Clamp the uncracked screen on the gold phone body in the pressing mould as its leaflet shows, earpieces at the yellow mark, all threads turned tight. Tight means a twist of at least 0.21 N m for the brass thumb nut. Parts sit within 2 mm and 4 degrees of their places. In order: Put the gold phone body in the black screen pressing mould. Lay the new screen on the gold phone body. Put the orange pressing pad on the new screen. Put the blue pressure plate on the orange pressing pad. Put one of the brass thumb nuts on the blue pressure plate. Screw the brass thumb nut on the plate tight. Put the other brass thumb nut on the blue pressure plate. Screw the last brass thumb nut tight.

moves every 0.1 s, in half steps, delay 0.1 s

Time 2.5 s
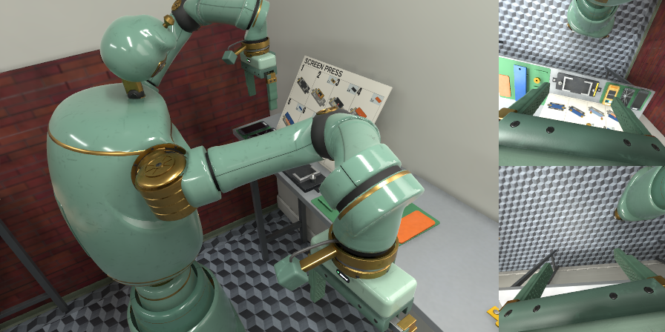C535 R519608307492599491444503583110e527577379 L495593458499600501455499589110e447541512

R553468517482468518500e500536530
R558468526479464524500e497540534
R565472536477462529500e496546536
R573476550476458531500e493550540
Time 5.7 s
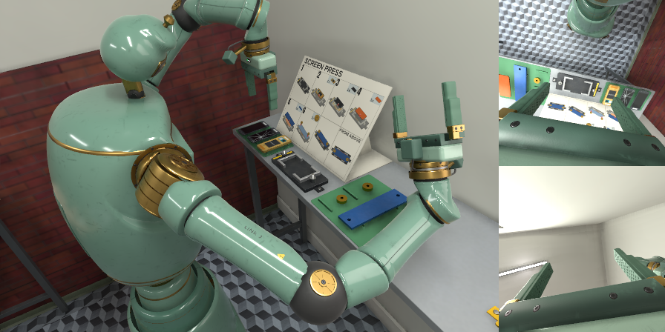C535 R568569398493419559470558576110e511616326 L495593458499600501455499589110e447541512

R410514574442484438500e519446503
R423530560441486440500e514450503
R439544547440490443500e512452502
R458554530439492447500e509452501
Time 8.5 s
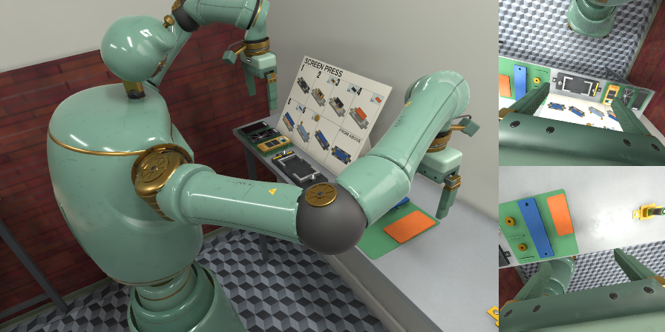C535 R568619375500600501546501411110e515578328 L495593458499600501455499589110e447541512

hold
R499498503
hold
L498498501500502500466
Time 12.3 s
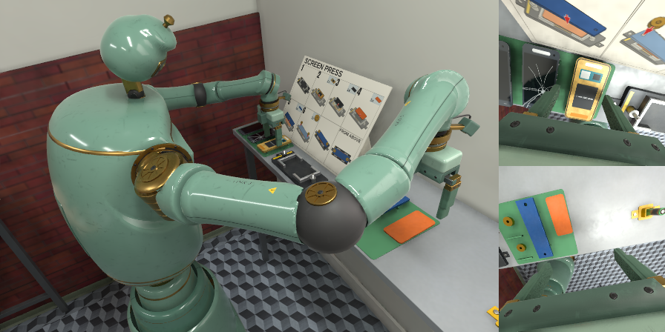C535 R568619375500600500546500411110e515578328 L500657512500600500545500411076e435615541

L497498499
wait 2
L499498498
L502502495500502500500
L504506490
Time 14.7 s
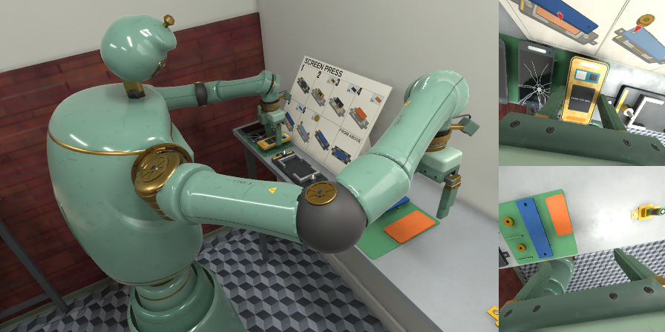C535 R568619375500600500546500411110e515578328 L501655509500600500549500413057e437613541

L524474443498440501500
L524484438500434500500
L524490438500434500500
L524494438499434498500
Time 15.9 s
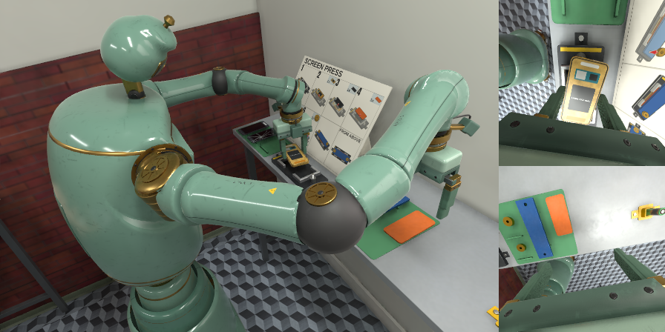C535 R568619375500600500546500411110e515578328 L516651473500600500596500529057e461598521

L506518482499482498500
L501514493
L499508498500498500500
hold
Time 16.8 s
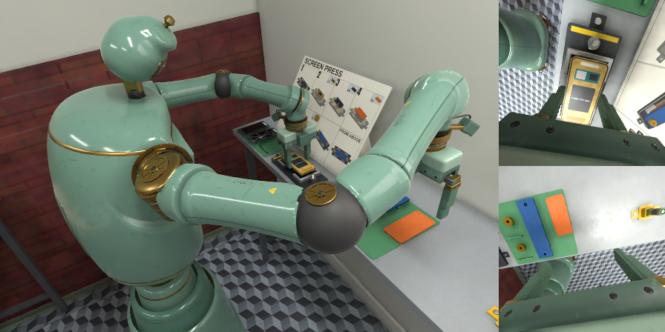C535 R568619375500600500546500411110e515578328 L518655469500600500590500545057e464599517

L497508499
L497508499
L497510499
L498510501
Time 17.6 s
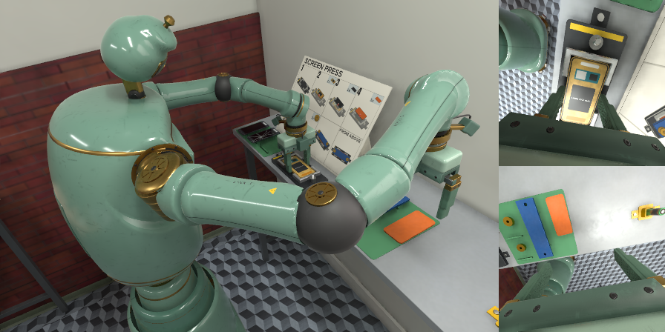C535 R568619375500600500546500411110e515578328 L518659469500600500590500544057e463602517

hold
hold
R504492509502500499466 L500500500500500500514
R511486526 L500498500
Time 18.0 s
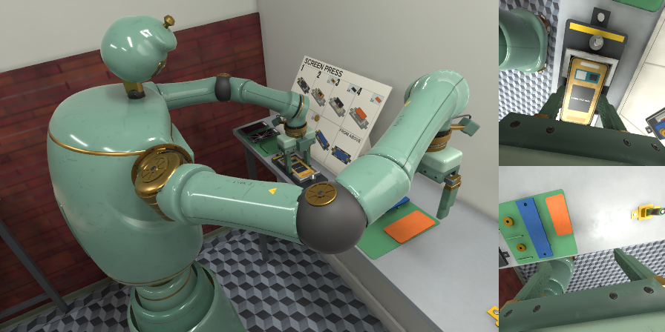C535 R568619375500600500546500411110e515578328 L518659469500600501590500544059e463602517

R526486557 L497486499
R536500582 L495470504500502500500
R538540586 L486456530500516500500
R532582571 L471452560500534500500
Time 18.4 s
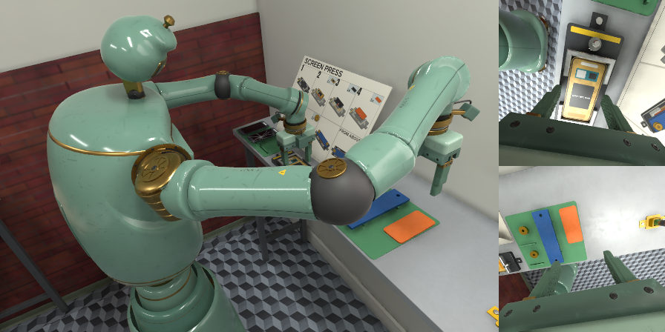C535 R574618388500600500546500411076e520576338 L517655469500600501591500542071e463600517

R522610547502500499500 L456462587500550500500
R511622528 L449478606500562500500
R506620515 L444492616501568502500
R501606508 L440498618501568502505
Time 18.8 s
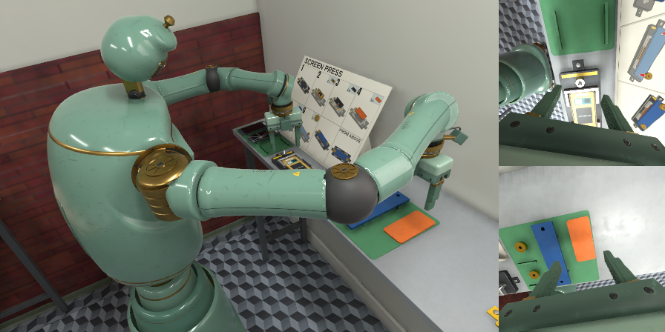C535 R578641396499600500546500411076e525585347 L508649489501600500600499505071e453598531

R499576503 L442498615501566502500e412528560
R498550501 L440500618501568502500
R500526500 L440500618501568502500
R500512500 L442502617503568501500
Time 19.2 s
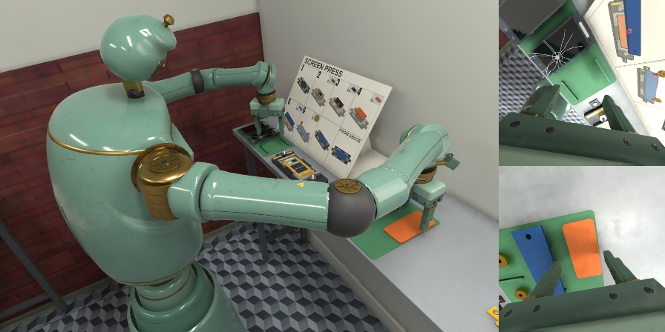C535 R579656397500600500546500411076e526594348 L497649513500600500591500458076e435603545

R499504498 L442504617502568499500
L443508614500566500500
L449516601501558502500
L458524582503548501500
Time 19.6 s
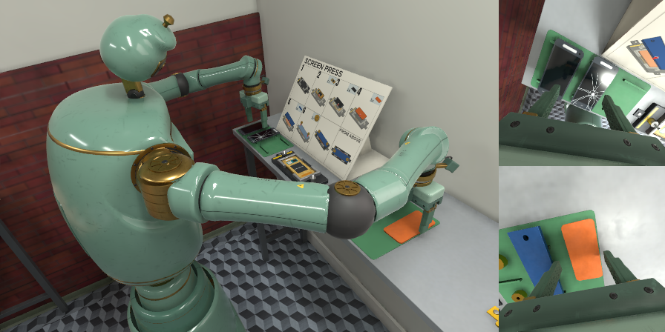C535 R579657397500600500546500411076e526595348 L486650537501600499561499421076e417607552

L475528554502532499500
L487526525502514499500
L495518509
L498510501500502500500
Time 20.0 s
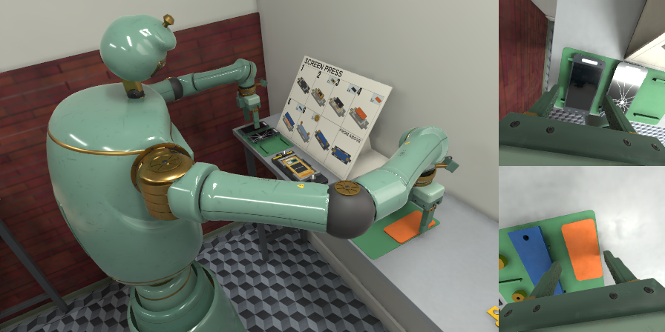C535 R579657397500600500546500411076e526595348 L481656547500600500544500410076e409610553

hold
hold
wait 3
R497498499
hold
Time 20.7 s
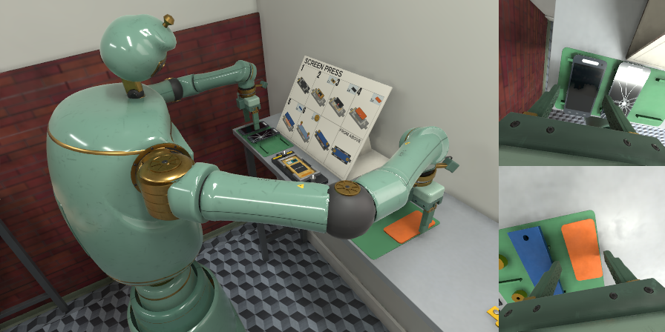C535 R579657397500600500546500411076e526595348 L481657547500600500544499410076e409611552

R499498498
hold
hold
L500506500500500500491
L502514499
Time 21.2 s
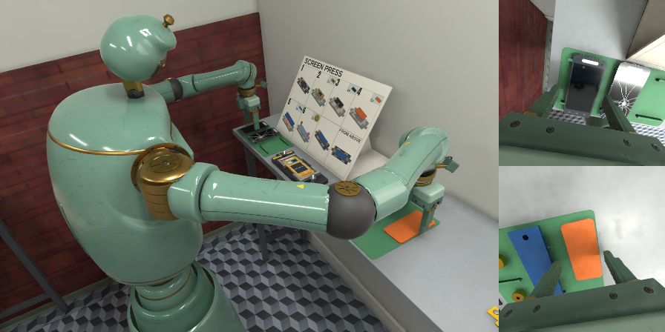C535 R579657397500600500546500411076e526595348 L481657547500600500544499410076e409611552

L504516498
L502514499
L500510500
hold
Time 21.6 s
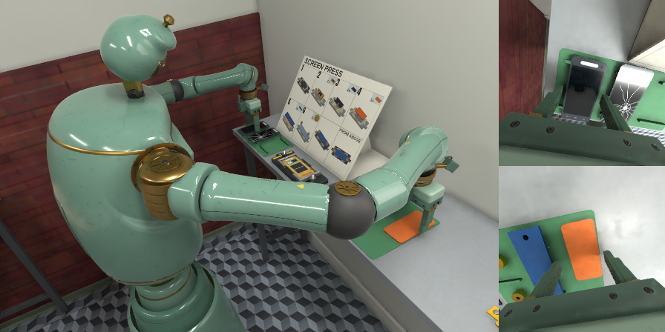C535 R579657397500600500546500411076e526595348 L482660546500600499544499410067e409613552

hold
L500500500
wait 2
R501508497500502500500 L497498499503500501460
R505518496 L497496499503500501460
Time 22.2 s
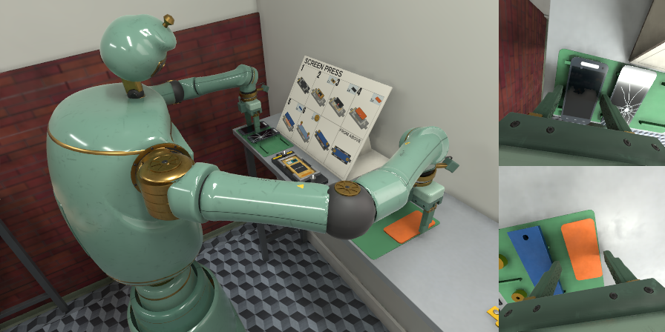C535 R579657397500600500546500411076e526595348 L482661547500600500544499410067e409613552

R507524495500502500500 L500484500500500500460
R506520498 L503468497500498500490
R501514497 L510446476500486500490
R499508498500500500500 L522432448500470500490
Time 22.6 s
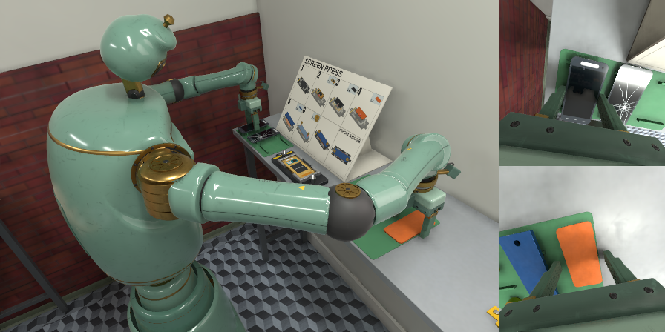C535 R580661396500600500545500411076e526597349 L482657546500600500544500410057e410612552

L539442417500452500500
L549464393498440501500
L555484382498434501500
R500498500 L555494382497432499500
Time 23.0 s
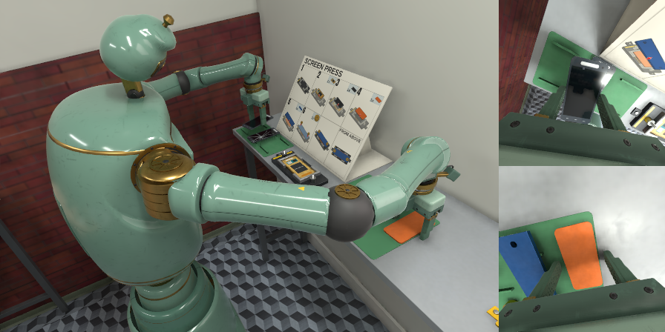C535 R580662396500600500545500411076e526597349 L489647531500600501570501429057e420604551

L554498380499430498500
L554498380499430498500
L556498379499430498500
L557498381497430499500e588482435
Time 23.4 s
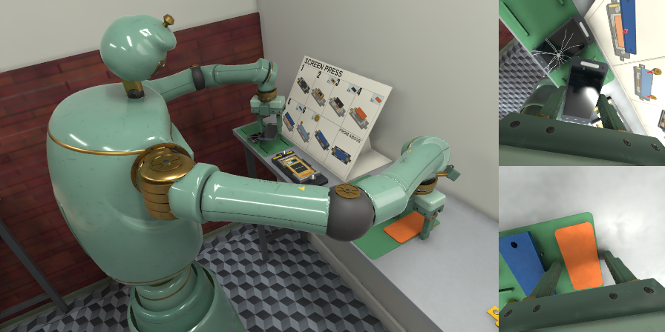C535 R580662396500600500545500411076e526597349 L500646506499600501596501471057e439599543

L557502381497430499500e584486426
L555510382497432499500
L548520396499440498500
L537534416499452498500
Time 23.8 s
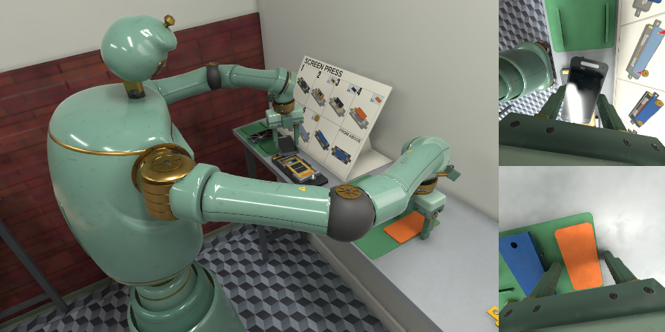C535 R580662396500600500545500411076e526597349 L512647481499600500598501521057e457595528

L524536449499470498500
L512534476497484499500
L503522492
L499512498
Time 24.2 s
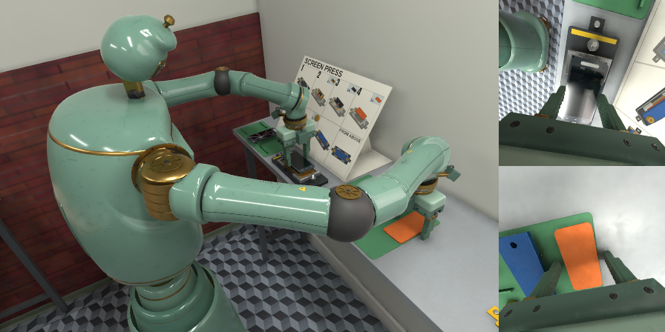C535 R580662396500600500545500411076e526598349 L518654469499600500590501544057e464597517

hold
hold
hold
L498500501
L500504500
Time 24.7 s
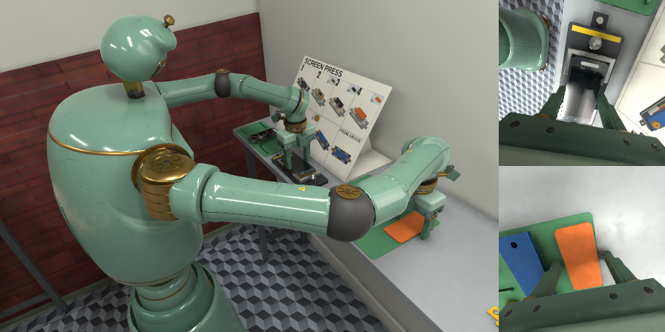C535 R580662396500600500545500411076e526598349 L518656469500600500590500544057e463599517

L500508500
L500508500
L498508501
L498506501
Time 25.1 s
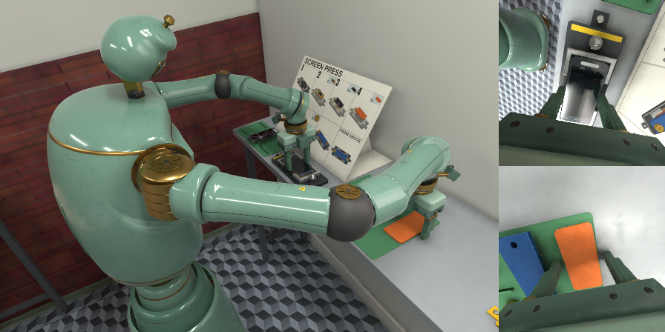C535 R580662396500600500545500411076e526598349 L518657469499600500590501544057e463600517

L498504501
L500502500
hold
hold
L500500500
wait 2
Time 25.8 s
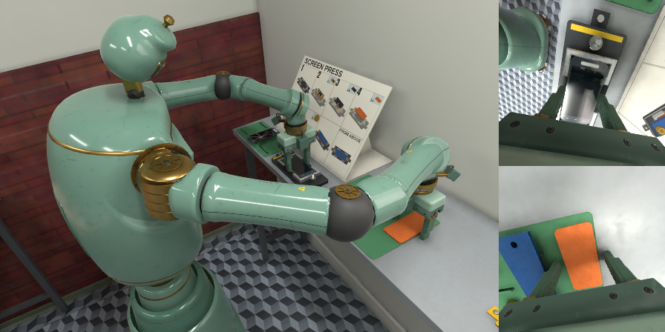C535 R580662396500600500545500411076e526598349 L518658469500600500590500544057e463600517

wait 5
R500498500500500500460 L500500500500500500514
R500498500500500500460
R500500500500500500460
L497498499
R497498499
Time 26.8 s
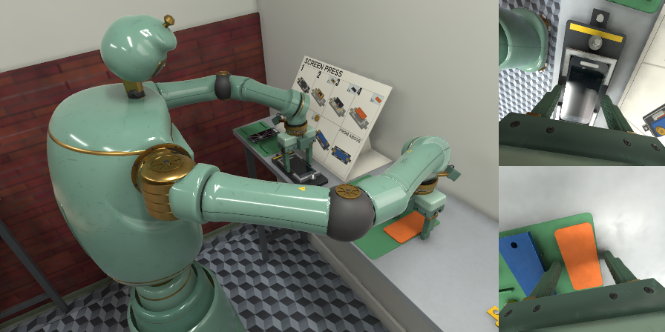C535 R580662396500600500545500411076e526598349 L518658469499600500590501544071e463600517

hold
R497498503500500500460
R497498503500500500490
R497494503500500500490 L500496500
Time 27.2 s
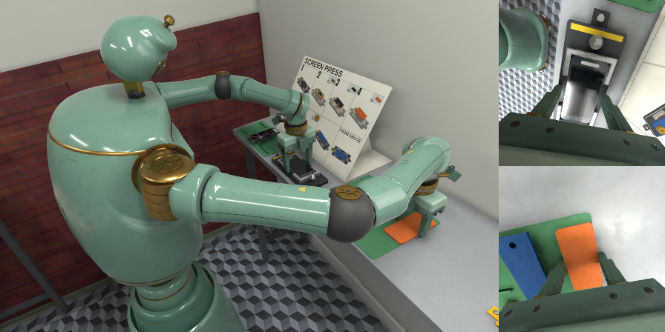C535 R580662396500600500545500411057e526598349 L518658468499600500590501544071e463600517

R496482502500500500490 L500486500
R495464504500502500500 L495472504
R484440513500510500500 L484450524
R468426533500520500500 L472438546
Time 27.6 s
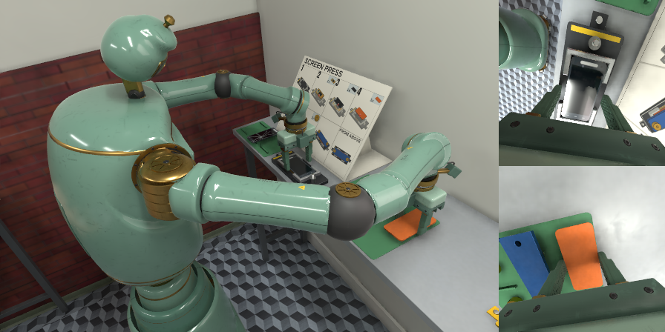C535 R580659396500600500544500410057e526596349 L518655469500600500590500544071e463598517

R445436560500538500500 L458442576
R426458583499552503500 L445456596
R418480595499558503500 L440470605
R415492598499560503500 L439474608
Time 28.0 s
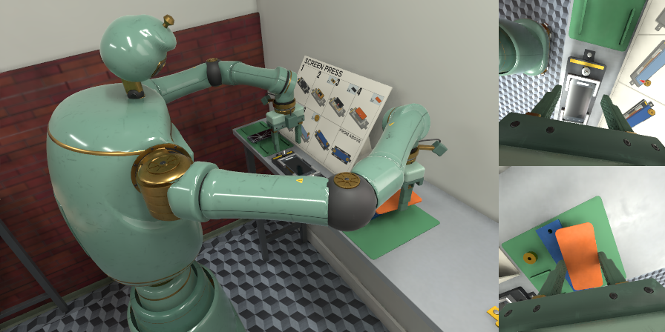C535 R570647408500600500520500402057e526591350 L510644483500600500590500544071e454591531

R414500596501560502500 L439476608
R414500596501560502500 L439476608503502501500
R412500597501562502500 L437478608
R414498596500562500500 L437478608
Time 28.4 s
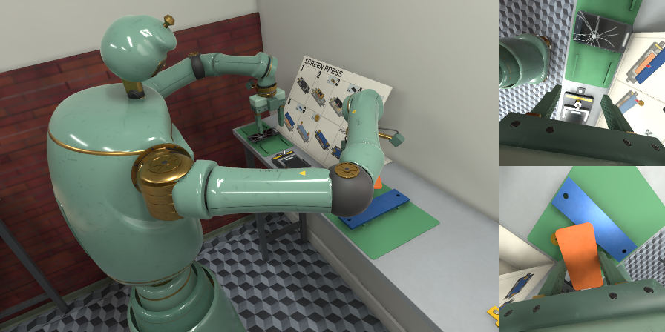C535 R553646429500600500477500403057e528594361 L498639506500600500590500544071e436589545

R416498595500560500500 L439478608
R414500596501560502500 L440476605
R416504595501562502500 L443478597
R417510593501560502500 L449480586
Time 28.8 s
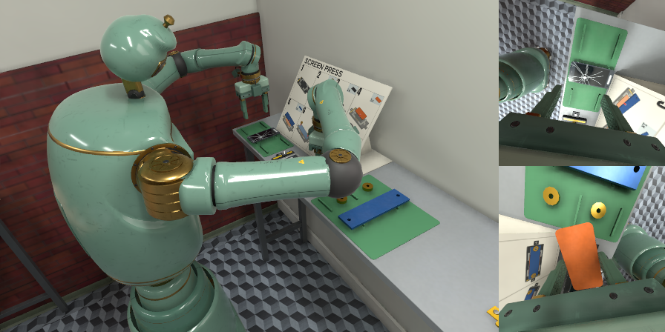C535 R535646449500600500437500422057e528598378 L485634528500600500590500544071e418588553

R428520582500552500500 L465488562
R442530565500542500500 L479492537
R465534541500526500500 L489496515
R483528518503512501500e493516514
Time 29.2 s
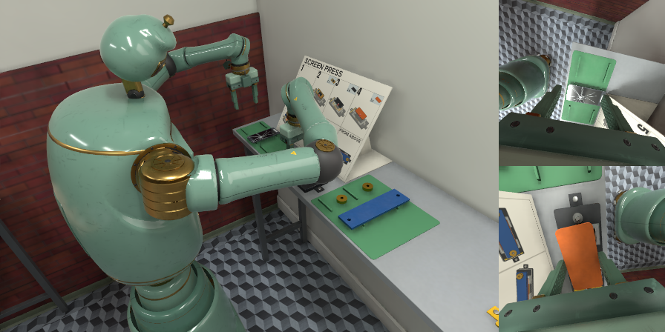C535 R520650467500600499413500451057e523603396 L478632541500600500590500544071e407587555

R495518504
R499510498
hold
hold
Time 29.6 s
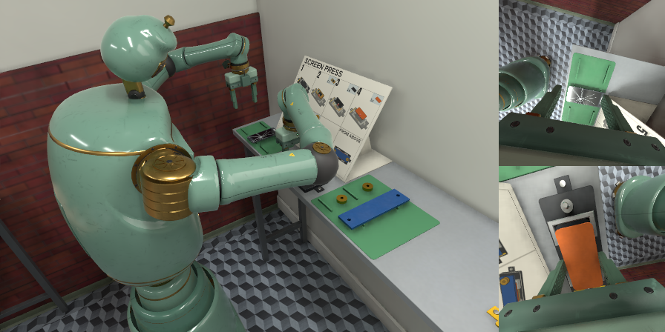C535 R518655469500600500410500456057e522606398 L477631542500600500590500544071e407587555

hold
R501500497
R505500496
R504502494
R502504495
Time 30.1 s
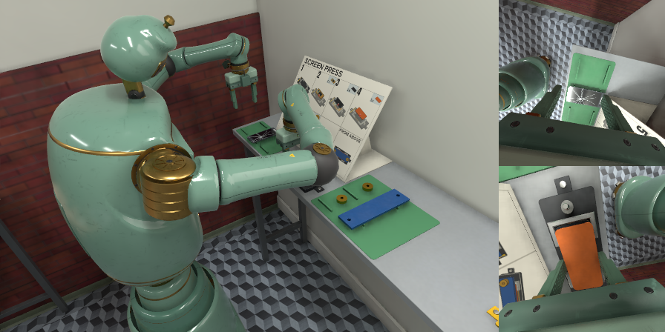C535 R519655469500600500410500456057e523606397 L477631542500600500590500544071e407587555

R501508497
R500508500
R500508500
R499508498
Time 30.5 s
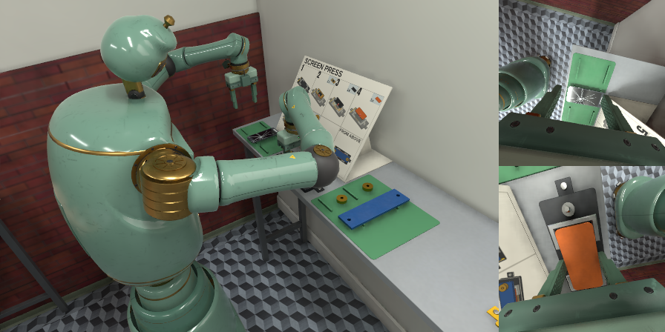C535 R519657468500600500410500456057e523607397 L477631542500600500590500544071e407587555

R499506498
hold
hold
R500502500501502502514
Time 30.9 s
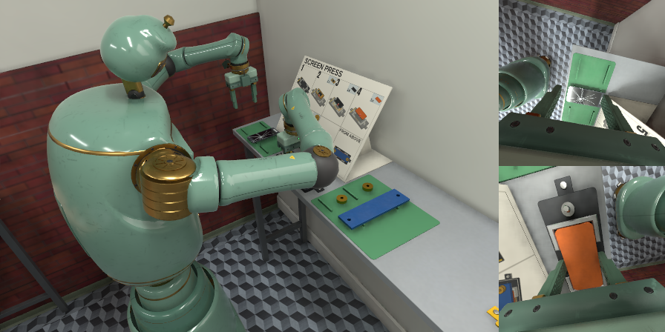C535 R519658468500600500410500456057e522608397 L477631542500600500590500544071e407587555

hold
hold
hold
hold
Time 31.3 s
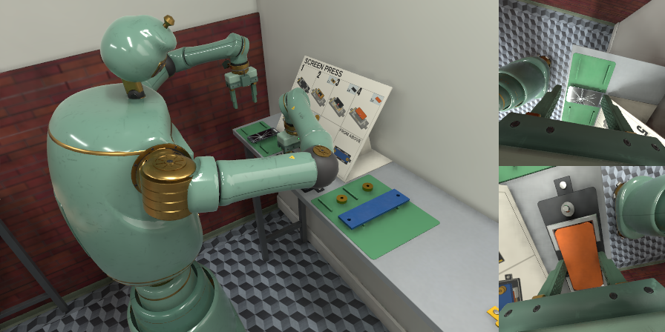C535 R519658468500600500410500456064e522608397 L477631542500600500590500544071e407587555

hold
R497496499
R499484498500498500500
R504472494499494498500
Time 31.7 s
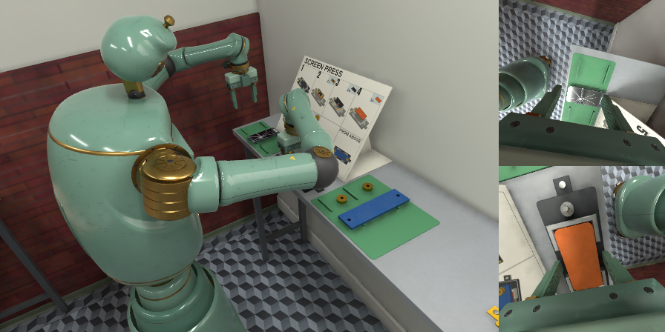C535 R519658468500600500410500456071e522608397 L477631542500600500590500544071e407587555

R523464473499476498500
R545464447500456500500
R566472425500436500500
R576484412502426499500
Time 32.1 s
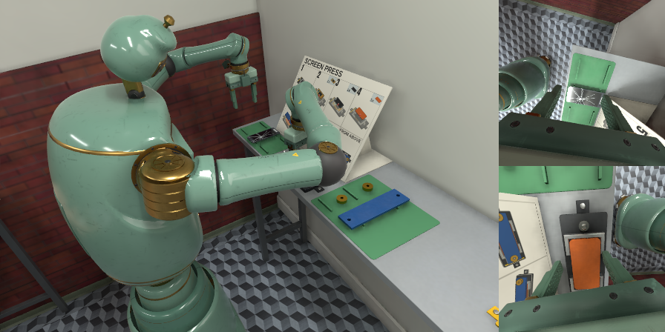C535 R526651461500600500422500437071e525602391 L477631542500600500590500544071e407587555

R579492409500422500500
R583496407500420500500
R582498410499420498500
R583500407499418498500
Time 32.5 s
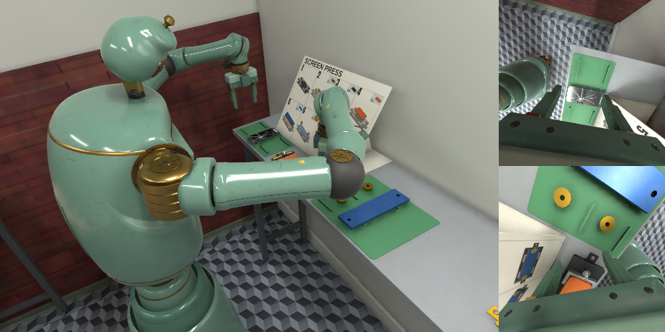C535 R543649442500600500469500405071e529596373 L477631542500600500590500544071e407587555

R581504408499420498500
R582508410502422499500
R568516424502432499500
R555524438499446498500
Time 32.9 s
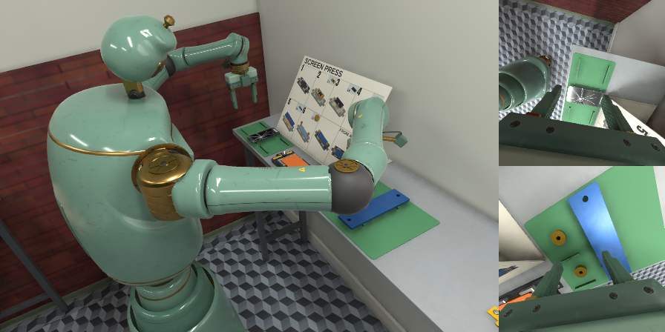C535 R560651422500600501525501403071e528592359 L477631542500600500590500544071e407587555

R533528460499466498500
R516526480499484498500
R504518494
R500508500
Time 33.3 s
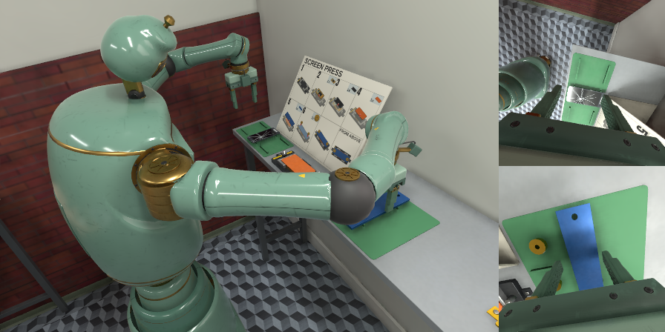C535 R566656415500600500545500411071e527593354 L477631542500600500590500544071e407587555

R498502501500500500500
hold
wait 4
R499498503
hold
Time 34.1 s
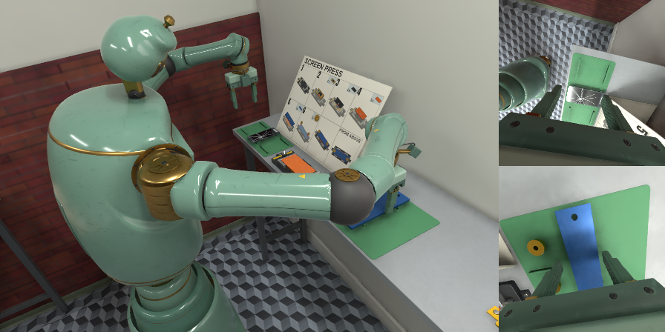C535 R566657415500600500545500411071e527594355 L477631542500600500590500544071e407587555

hold
R499500498
hold
R498502496
R496504491500502500500
R493510488500504500500
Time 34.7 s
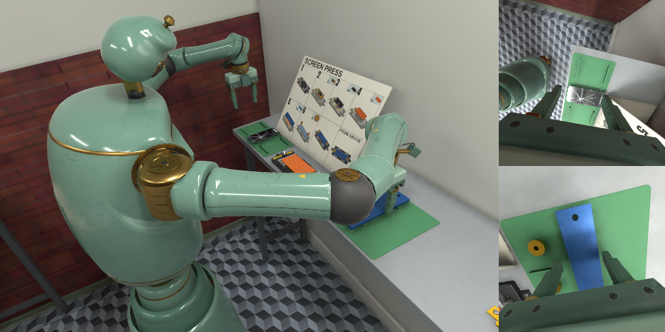C535 R566657415500600500545500411071e527594355 L477631542500600500590500544071e407587555

R494514492
R498512496
R500506500
R500502500
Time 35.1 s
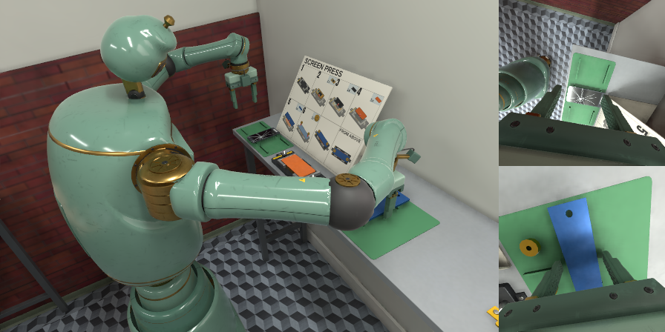C535 R565660414500600500543500410071e527595353 L477631542500600500590500544071e407587555

hold
hold
hold
R499500498500500500460
R499500498500500500460
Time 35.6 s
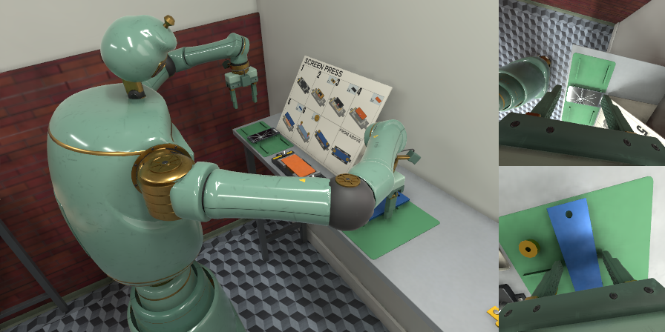C535 R565660414500600500544500410071e527595353 L477631542500600500590500544071e407587555

R499498498500500500460
R500498500500500500490
R500490500500500500490
R498476501500500500490
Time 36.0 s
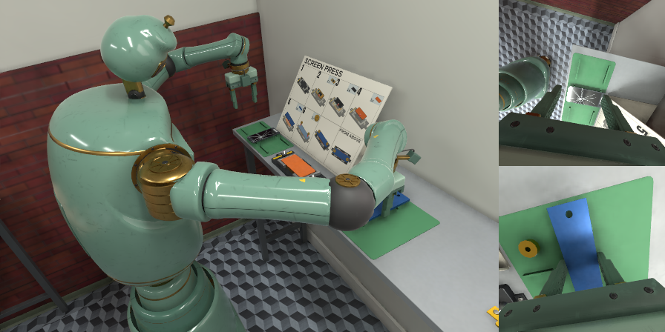C535 R565660414500600500544500410054e527595353 L477631542500600500590500544071e407587555

R488450503500494500500
R472424511499486498500
R443418524499470498500
R410436539500452500500
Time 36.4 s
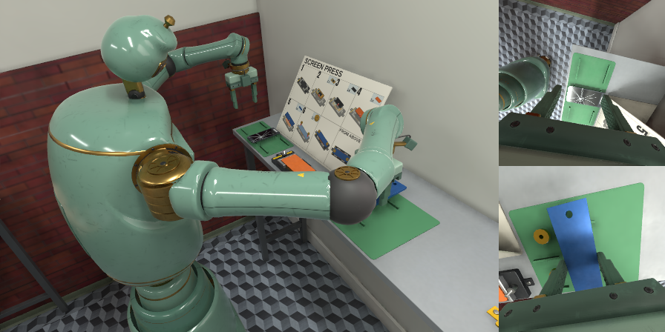C535 R559647416501600500553500415054e527588352 L477631542500600500590500544071e407587555

R389462550501440502500
R382482555499434503500
R384494565498430501500
R399498574500430500500
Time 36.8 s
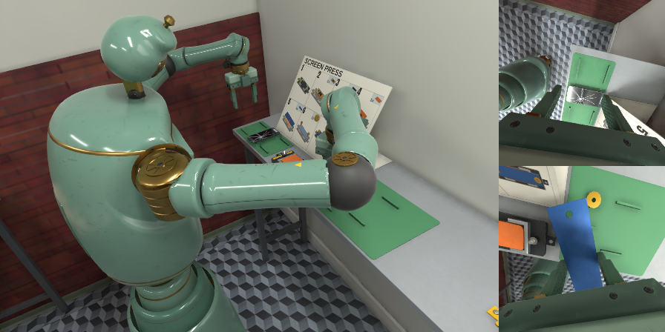C535 R536642428501600500586499448054e528585357 L477631542500600500590500544071e407587555

R416498585501430502500
R432498593501428502500
R450500603501428502500
R466502611503428501500
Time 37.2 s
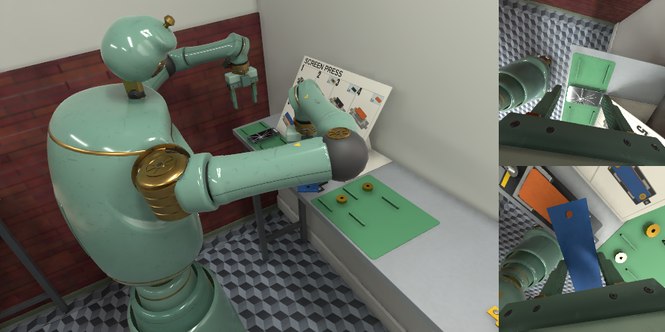C535 R523642445500600499600500491054e529583371 L477631542500600500590500544071e407587555

R476510609503432501500
R482524598502440499500
R486532575502454499500
R492534542502474499500
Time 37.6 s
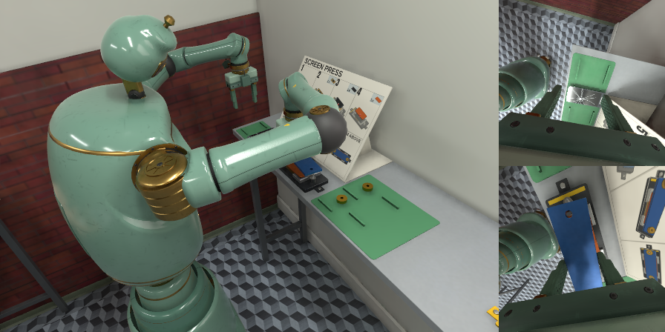C535 R519646466500600499593501536054e525583393 L477631542500600500590500544071e407587555

R496526517
R500516504502498499500
R498508501
hold
